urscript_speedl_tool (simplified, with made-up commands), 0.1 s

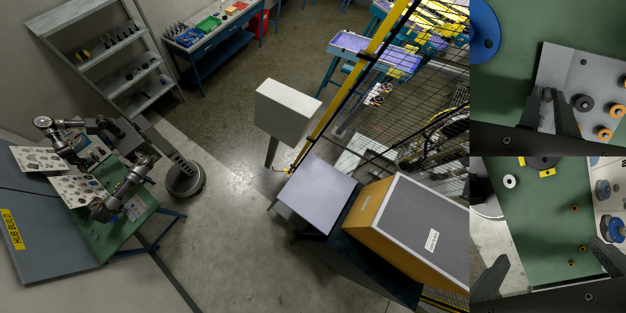R -1313 1186 496, 0 100 0, -65 0 -76, 110. L -1073 1346 168, 0 100 0, 64 0 77, 18. Base. Camera 2245, -8 90 43, 100 9 0

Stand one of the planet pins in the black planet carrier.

right: speedl(in_tool([0.000, 0.000, 0.000, 0.00, 0.00, 0.00]), a=5)
right: rq_move(0)
left: speedl(in_tool([0.000, 0.000, 0.000, 0.00, 0.00, 0.00]), a=5)
left: rq_move(255)
set_base([0.000, 0.000, 0.00])
